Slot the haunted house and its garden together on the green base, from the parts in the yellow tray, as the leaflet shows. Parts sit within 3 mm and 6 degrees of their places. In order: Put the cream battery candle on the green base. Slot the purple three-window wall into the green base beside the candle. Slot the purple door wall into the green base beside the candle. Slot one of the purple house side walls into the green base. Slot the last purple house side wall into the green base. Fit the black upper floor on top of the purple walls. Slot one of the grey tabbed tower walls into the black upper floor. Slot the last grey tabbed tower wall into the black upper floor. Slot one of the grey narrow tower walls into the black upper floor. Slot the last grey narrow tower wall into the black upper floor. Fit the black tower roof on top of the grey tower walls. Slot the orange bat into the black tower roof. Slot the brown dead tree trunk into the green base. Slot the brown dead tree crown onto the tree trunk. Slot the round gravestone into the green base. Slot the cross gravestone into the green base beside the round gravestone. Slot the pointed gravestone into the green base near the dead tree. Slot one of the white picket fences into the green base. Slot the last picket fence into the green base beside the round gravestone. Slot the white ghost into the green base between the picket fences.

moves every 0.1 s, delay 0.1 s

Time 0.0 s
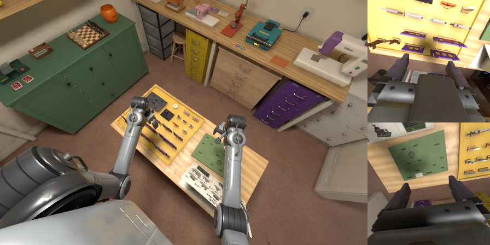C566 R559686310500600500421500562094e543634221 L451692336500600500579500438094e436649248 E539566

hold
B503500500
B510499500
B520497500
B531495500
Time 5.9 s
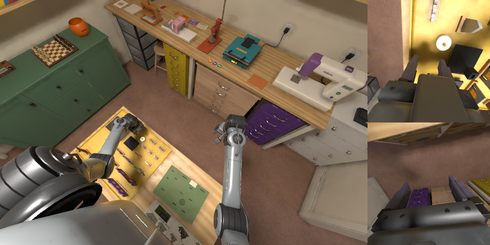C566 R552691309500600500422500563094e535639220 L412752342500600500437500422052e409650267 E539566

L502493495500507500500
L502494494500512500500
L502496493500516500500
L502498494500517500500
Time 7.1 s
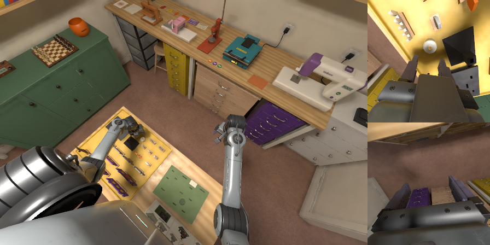C566 R552691309500600500422500563094e535639220 L414749335500600500403500476052e400648263 E539566

L501501495500518500500
L502501494500517500500
L503501494500517500500
L502502493499517500500e494497501
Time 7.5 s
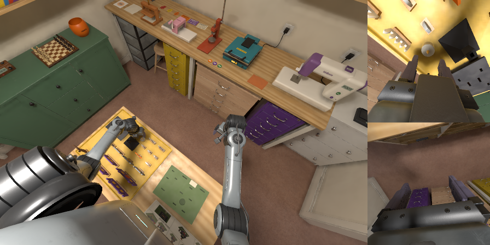C566 R552691309500600500422500563094e535639220 L415750332500600500400500503052e396646263 E539566

L502503493500515500500
L502506494500511500500
L501507496500507500500
L501504498500504500500
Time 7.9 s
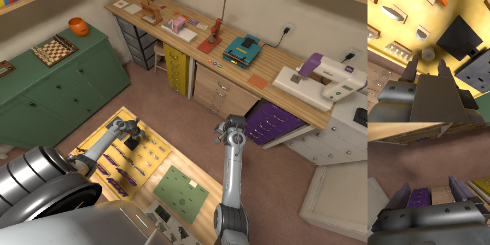C566 R552691309500600500422500563094e535639220 L416752329500600500404500526052e393645264 E539566

hold
hold
L500500501
L500502501
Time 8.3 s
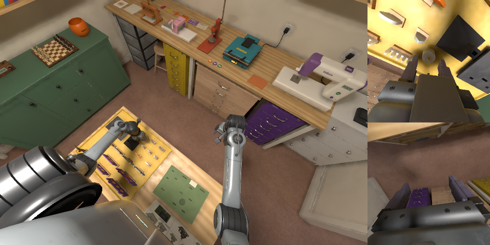C566 R552691309500600500422500563094e535639220 L416752329500600500404500529052e393645264 E539566

L500509501
L500517501
L500519501
L500515501
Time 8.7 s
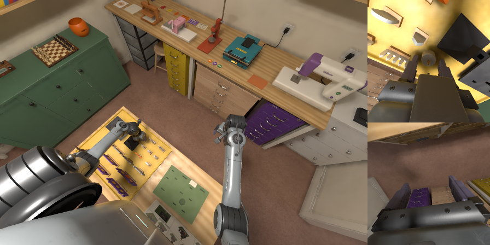C566 R552691309500600500422500563094e535639220 L416759329500600500404500529052e396645268 E539566

L500508500
L500503499
hold
L500500500500499500460
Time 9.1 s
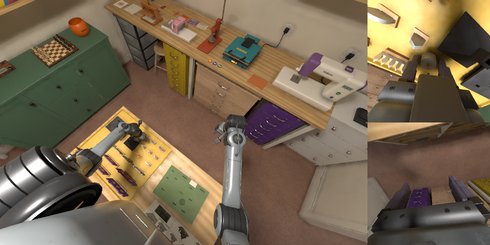C566 R552691309500600500422500563094e535639220 L416761329500600500404500529052e397646269 E539566

L500500500500499500460
L500500500500500500460
hold
L500500500500500500460
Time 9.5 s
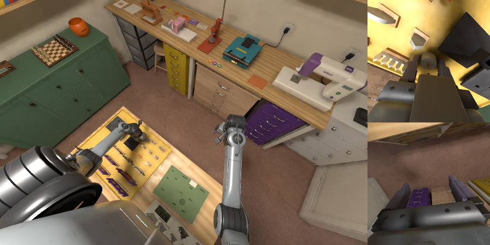C566 R552691309500600500422500563094e535639220 L416761329500600500404500528042e397646269 E539566

L500500500500500500463
hold
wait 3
L500488500e495500492
L501474500e490499485
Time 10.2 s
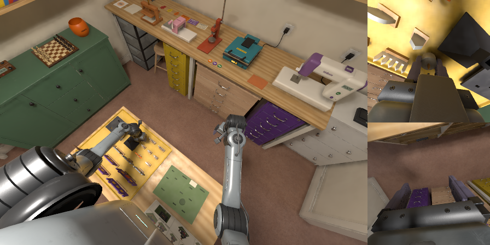C566 R553691309500600500422500563094e535640220 L416759329500600500404500528036e396646267 E539566

L502462497e487497481
L506455492e488497477
L514459480499497499500e495501470
L522468468499493499500e503505463
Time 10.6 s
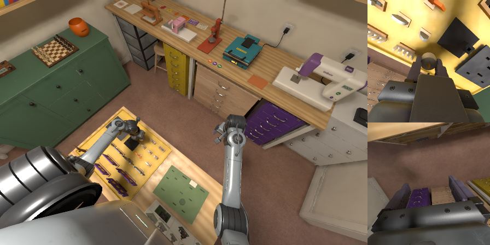C566 R552691309500600500422500563094e535640220 L419741325500600500403500526036e391645257 E539566

L528479461500490500500e509505459
L531488458500488500500e511502459
L532496455499486500500e508499461
L532501455499485500500e504496465
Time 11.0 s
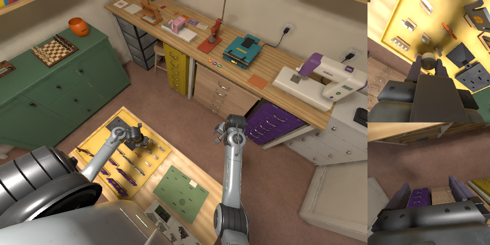C566 R552691309500600500422500563094e535639220 L432735307500600500400500509036e395646239 E539566

L533503456500484500500e499493470
L533504456500484500500e494491476
L532505455500483500500e491491483
L532505456500482500500e490492490
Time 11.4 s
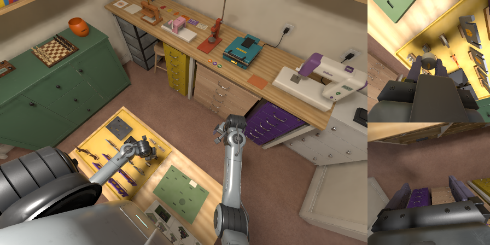C566 R552691309500600500422500563094e535639220 L446737287500600500401500483036e393643228 E539566

L532505456500482500500e491495497
L532504457500482500500e494498502
L531504456500482500500e498501504
L531505456501482500500e503504506
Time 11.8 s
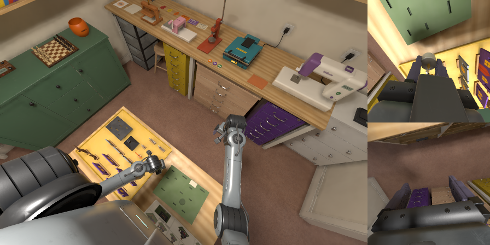C566 R552691309500600500422500563094e535639220 L459738270500600500408500460036e390641228 E539566

L532505456501483500500e509507506
L532504457500483500500e516509505
L532505457500483500500
L532506457500485500500
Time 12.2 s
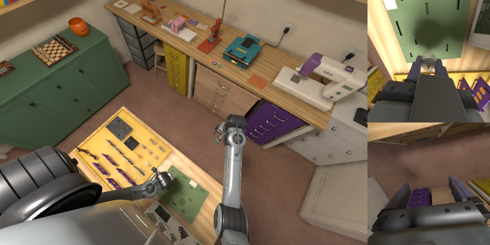C566 R552691309500600500422500563094e535639220 L474741248500600500424500435036e397645231 E539566

L532508456500486500500
L531511457499487500500e535506483
L530517460499489500500e538503478
L527521463500491500500
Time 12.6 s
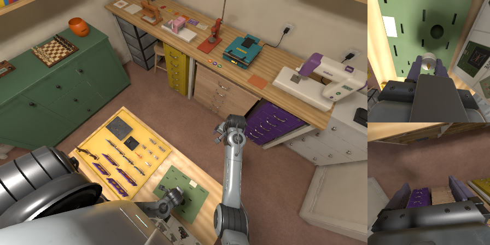C566 R552691309500600500422500563094e535639220 L488746229500600500438499421036e412648225 E539566

L519523474500495500500
L511522485500498499500
L504516494
L501508498
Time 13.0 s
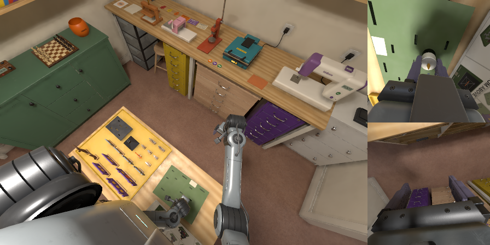C566 R552691309500600500422500563094e535639220 L494755221500600500443500418036e423649221 E539566

hold
hold
hold
hold
L500501500
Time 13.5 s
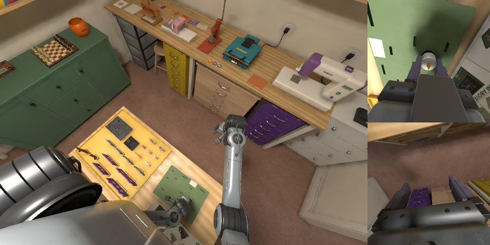C566 R552691309500600500422500563094e535639220 L494756222500600500443500418036e423649221 E539566

L500503500
L500504500
L500504500
L500505500
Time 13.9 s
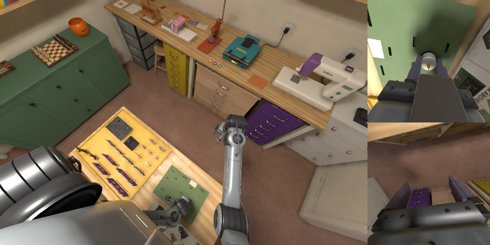C566 R552691309500600500422500563094e535639220 L494757221500600500443500418036e423649221 E539566

L501505500
L500505500
L500504500
L500504501
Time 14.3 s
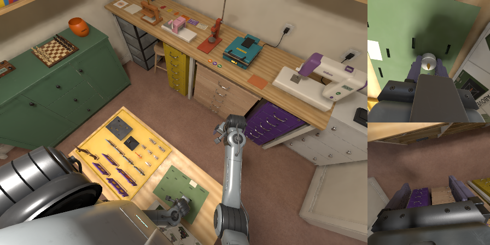C566 R552691309500600500422500563094e535639220 L494759221500600500443500418036e425649221 E539566

L500504500
L500504500
hold
L500501500
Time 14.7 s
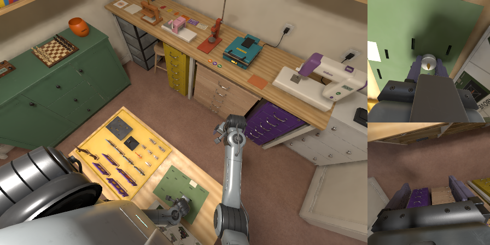C566 R552691309500600500422500563094e535639220 L494761222500600500443500418036e426649221 E539566

hold
hold
L500501500500500500516
hold
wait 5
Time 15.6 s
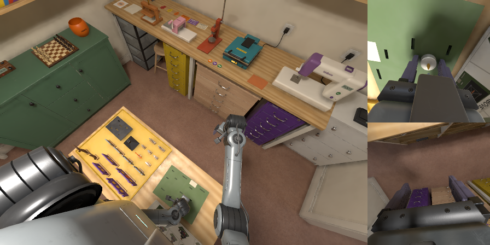C566 R552691309500600500422500563094e535639220 L494761222500600500443500418052e426649221 E539566

hold
L500492500
L500478500
L497465501
L493454502
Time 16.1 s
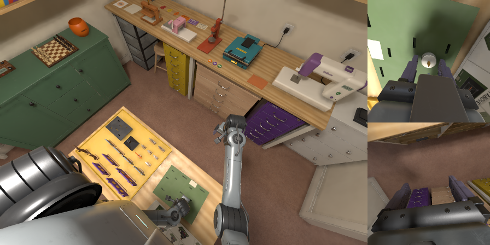C566 R552691309500600500422500563094e535639220 L494754222500600500443500418052e420649221 E539566

L483452503e468498508
L472456505e464497513
L461465507500500501476e459494517
L453475510500501501500e455489516
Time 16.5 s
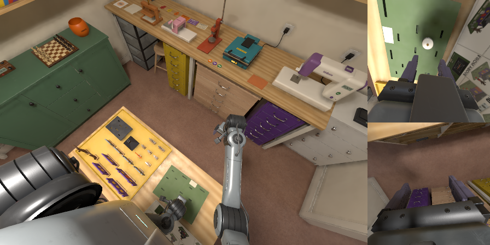C566 R552691309500600500422500563094e535639220 L487736223501600500443500418052e409648225 E539566

L448484511
L446491511501501500500
L445495512501501500500
L445498512500501500500
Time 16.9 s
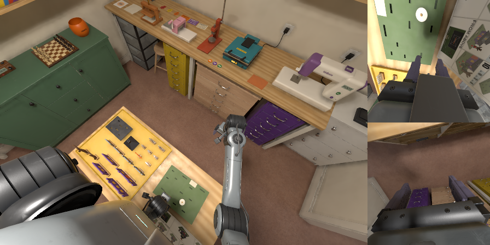C566 R552691309500600500422500563094e535639220 L462728228500600500441500419028e382636230 E539566

L446500512500502500500
L446500511e460461501
L446499511500501500500e464460504
L446500511500501500500e466463520
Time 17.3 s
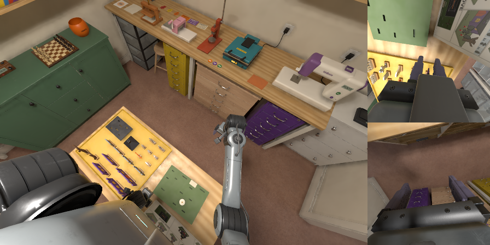C566 R552691309500600500422500563094e535639220 L438728233500600500440500420028e364619231 E539566

L446500512500501500500e469467543
L446500513500501500500e474469558
L447501512500501500500e482472563
L447503511500501500500e491476561
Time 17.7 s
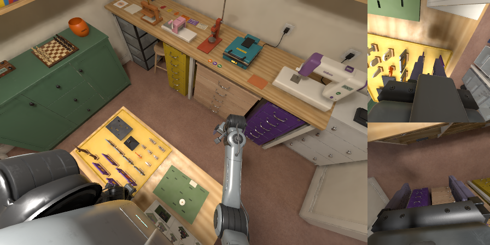C566 R552691309500600500422500563094e535639220 L417727238500600500439500421028e354609247 E539566

L447506511500501500500e498480555
L449509511500501500500e502485544
L458512509e504493529
L472515506
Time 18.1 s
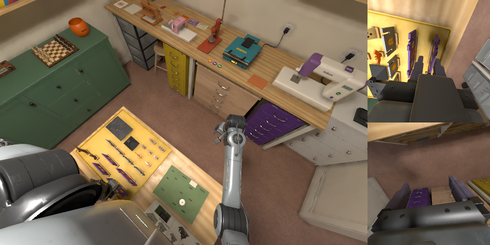C566 R552691309500600500422500563094e535640220 L394730243500600500437500422028e353600270 E539566

L486513503
L496506500
hold
hold
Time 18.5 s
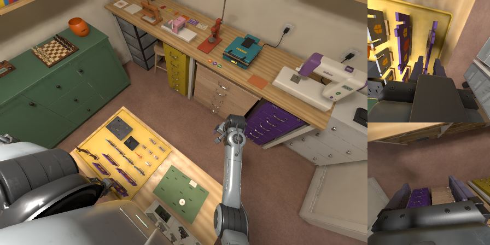C566 R552691309500600500422500563094e535639220 L386735245500600500437500422028e353601272 E539566

L501513499
L501526499
L502528499
L500522500
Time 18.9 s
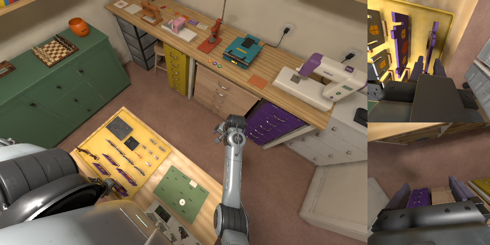C566 R552691309500600500422500563094e535639220 L387742244500600500437500422028e355607267 E539566

L499512500
hold
L500500500
L500500500500500500472
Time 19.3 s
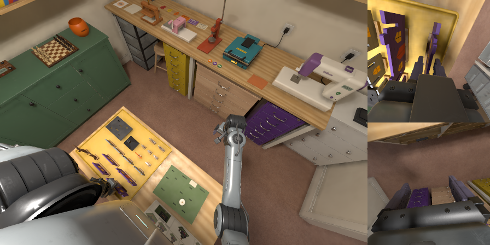C566 R552691309500600500422500563094e535639220 L387747244500600500437500422028e356609266 E539566

hold
hold
hold
hold
hold
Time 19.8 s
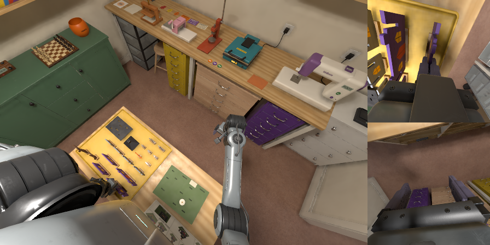C566 R552691309500600500422500563094e535639220 L387747244500600500437500422006e356609266 E539566

hold
hold
L500489500
L500476500
L500463501
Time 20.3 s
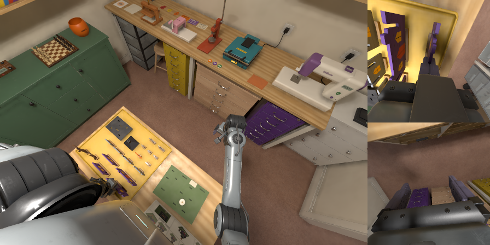C566 R553691309500600500422500563094e535639220 L387743244500600500437500422005e355606268 E539566

L503455500e496470532
L508451500e502472540
L513451500e504475535
L522455499e504481524
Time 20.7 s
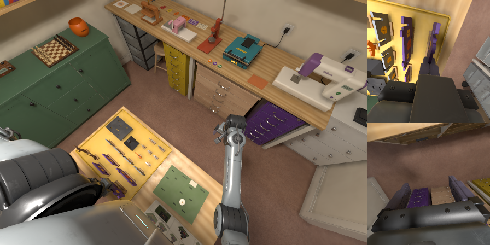C566 R552691309500600500422500563094e535640220 L389723245500600500437500422005e355593283 E539566

L532462498e505491516
L543475499
L549487500500499500500
L552498498
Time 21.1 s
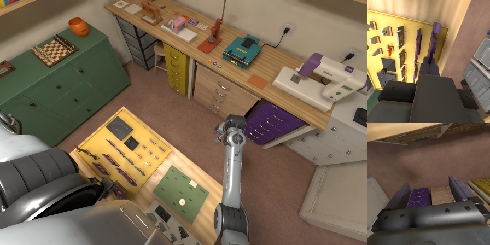C566 R558690308500600500422500563094e541639219 L410708242500600500438500422005e362593283 E539566

L553505498500499500500
L552508496
L551508494500499499500
L551508490500498499500
